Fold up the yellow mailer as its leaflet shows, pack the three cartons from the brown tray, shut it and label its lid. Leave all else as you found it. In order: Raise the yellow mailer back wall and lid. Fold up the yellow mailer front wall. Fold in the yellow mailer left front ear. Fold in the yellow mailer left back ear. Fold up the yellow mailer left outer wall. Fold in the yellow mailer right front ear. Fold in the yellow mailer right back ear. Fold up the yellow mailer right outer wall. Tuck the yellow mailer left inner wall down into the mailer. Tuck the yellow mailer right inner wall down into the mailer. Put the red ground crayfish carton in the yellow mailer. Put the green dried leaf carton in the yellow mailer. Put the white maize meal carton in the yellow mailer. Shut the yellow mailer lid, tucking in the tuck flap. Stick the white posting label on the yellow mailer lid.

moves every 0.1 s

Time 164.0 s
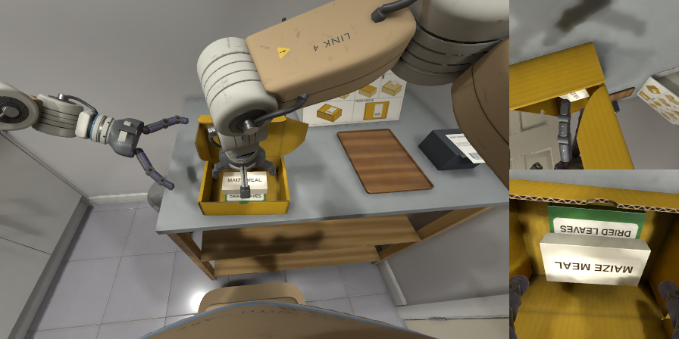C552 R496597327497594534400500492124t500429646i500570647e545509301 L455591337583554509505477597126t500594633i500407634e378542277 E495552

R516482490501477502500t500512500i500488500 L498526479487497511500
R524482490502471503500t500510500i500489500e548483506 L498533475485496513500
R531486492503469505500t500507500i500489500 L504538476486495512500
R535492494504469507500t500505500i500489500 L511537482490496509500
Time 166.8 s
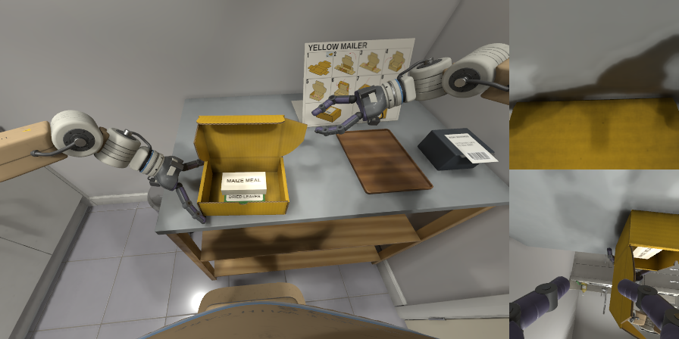C552 R545580357414550508497510401047t500468646i500531647e619530292 L470616326571571500500500600126t500594633i500407634e386551284 E495552

hold
R497499498 Lt500490508i500511508
R494498498 Lt500488509i500513509
R492498499 Lt500488509i500513509
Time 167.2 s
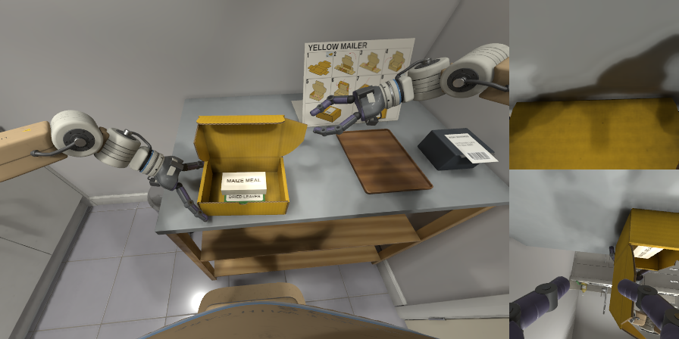C552 R543580357414550508497510401047t500468646i500531647e618530293 L470615326571571500500500600126t500585640i500415640e386551284 E495552

R492499499 L499499499t500499500i500503502
R493499499 Lt500496501i500508503
R495498499 L499499499i500506502
L499499499t500492504i500511505
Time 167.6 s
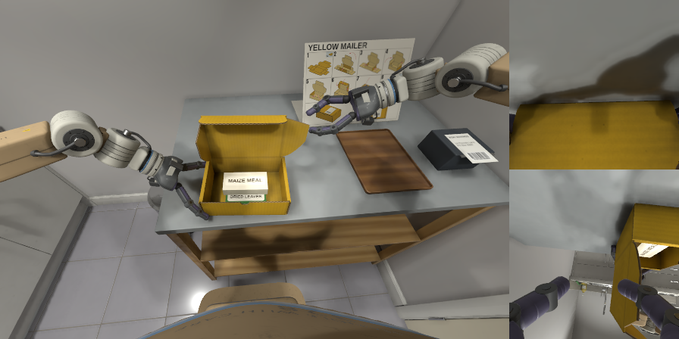C552 R541580357414550508497510401047t500468646i500531647e617530294 L470616326571571500500500600126t500582641i500419642e386551284 E495552

Lt500492504i500511505
Lt500492504i500512505
Lt500492504i500514506
Lt500491504i500515506
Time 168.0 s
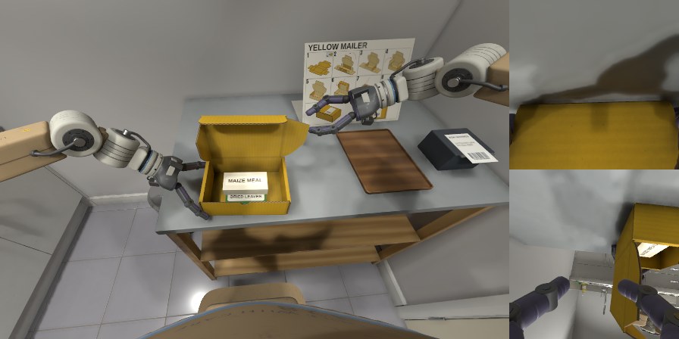C552 R541580357414550508497510401047t500468646i500531647e617530294 L470616326571571500500500600126t500581642i500420643e386551284 E495552

Lt500490504i500516506
R499499498 Lt500489504i500518506
R493499497499501500500 Lt500488505i500519507
R488498496498502499500 Lt500487505i500521507
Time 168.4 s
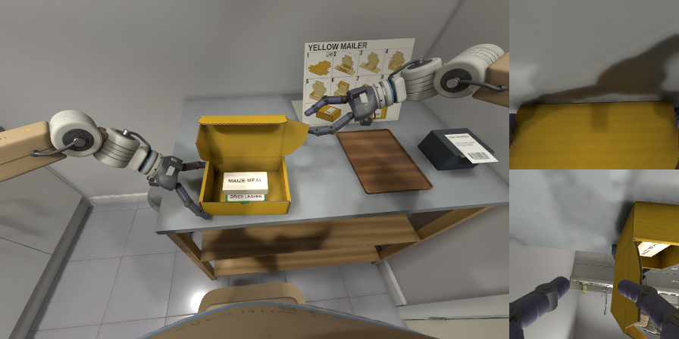C552 R539580356414551508496509400047t500468646i500531647e617530294 L470616326571571500500500600126t500581642i500421643e386551284 E495552

R488497490500500499500
R490497483503498499500 Lt500485506i500523508
R491498475505497499500e510496492 Lt500484506i500525508
R489498471506497499500i500501500e512495490 Li500527508
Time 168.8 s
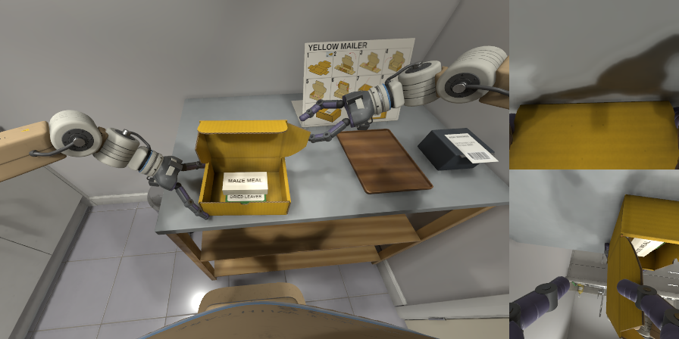C552 R535580349415552508498513401046t500468646i500530646e620529291 L470615326571571500500500600126t500580642i500421643e386551284 E495552

R486499473505498500500 Lt500483506i500528508
R484500478503498500500 Lt500482506i500530508
R484500485500499500500 Lt500481507i500531508
R484499490498501500500i500503500 Lt500480507i500533508
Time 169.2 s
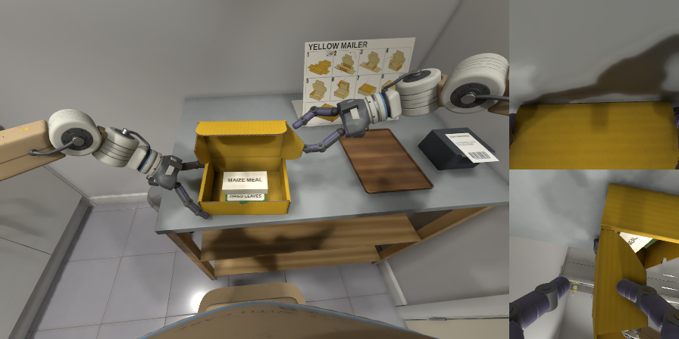C552 R529580342415552508500516401046t500468646i500530646e622528289 L470615326571571500500500600126t500580642i500421643e386551284 E495552

R484499494497502501500i500503501 Lt500479507i500534508
R485499498i500503501 Lt500477507i500535508
R484498501506497500500i500504501 Lt500476507i500537508
R483496502515492498500i500503501
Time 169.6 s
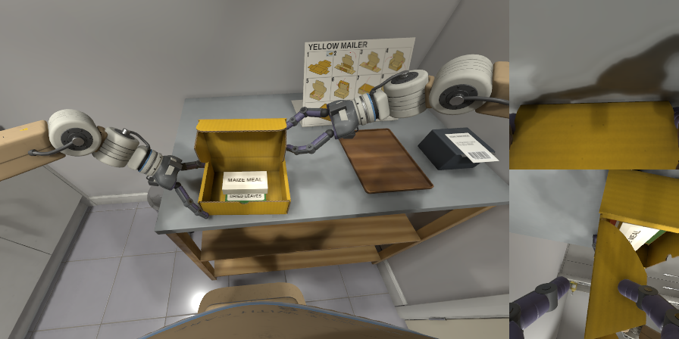C552 R522580341415551508503520402048t500468646i500532646e620529292 L470615326571571500500500600126t500580642i500422643e386551284 E495552

R482494500523487498500 Lt500475507i500540508
R481492498527484498500i500502501 Lt500474508i500542508
R481492499527484498500
R483493500525486498500 Lt500471508i500545508
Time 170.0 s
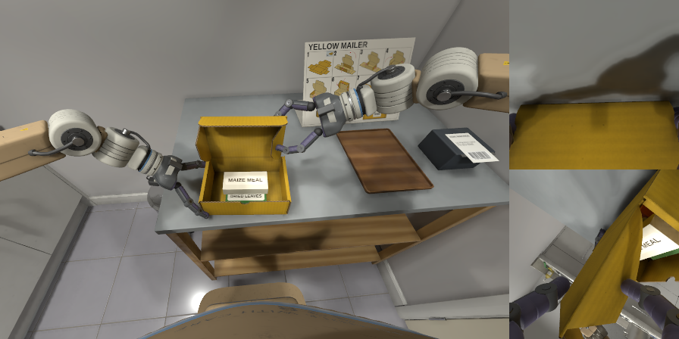C552 R515577341415551508524553419050t500468646i500535647e615526295 L470615326571571500499500600126t500580642i500422643e386551284 E495552

R485494500524486498500i500499500e487491508
R486495500524486498500i500498500 Lt500470508i500546507
R489495502521488498500i500497500
R492496502518490498500t500503500i500494499
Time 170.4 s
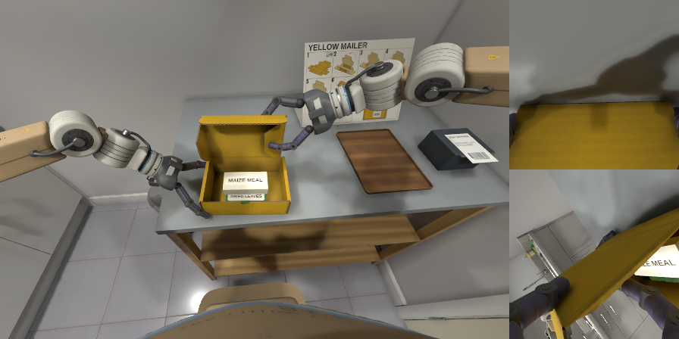C552 R510576342415552508540574446051t500468646i500535647e611523298 L470615327571571501499500600126t500580642i500423643e386551284 E495552

R494497502514492499500t500506499i500490498
R495498501511494500500t500507499i500488498
R498498500506497500500t500507499i500488498
R500498499500500500500t500506499i500490498
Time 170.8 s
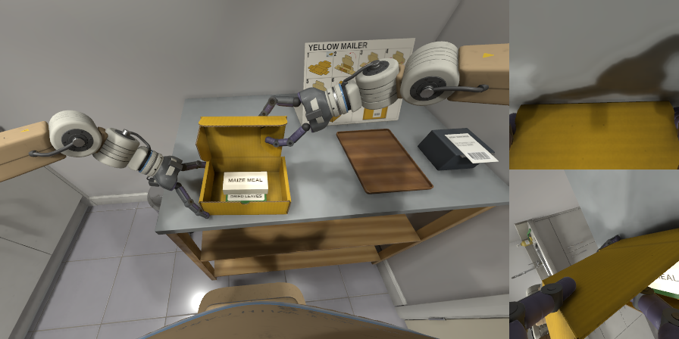C552 R509576343415552509544580459036t500475645i500527646e609523298 L470615326571571501499500600126t500580642i500423643e386551284 E495552

R503500498490506501500t500499500i500496499
R507501497480512502500t500497500i500499500
R511503496474515502500t500502500i500499500
R513504497473516502500t500503500
